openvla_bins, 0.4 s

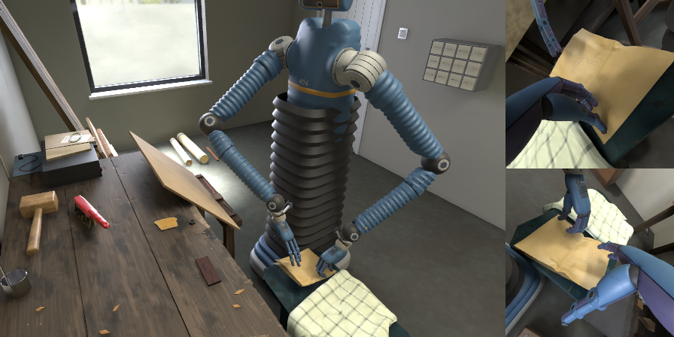R 148 373 1586, -10 76 65, 53 59 -61, 116, tips 16 -20 141, 26 152 119, 4 172 118, -17 156 119. L 359 493 1584, 2 87 50, 91 -22 35, 37, tips 15 -15 144, 23 -67 142, 6 -68 142, -10 -68 137. Camera 1569, 1 -88 -48

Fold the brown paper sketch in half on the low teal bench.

142 158 110 139 122 133 255 128 128 128 128 128 128 128 128 128 128 128 128 128 128 128 128 128 128 81 128 128 128 127 128 129 128 128 128 128 128 128
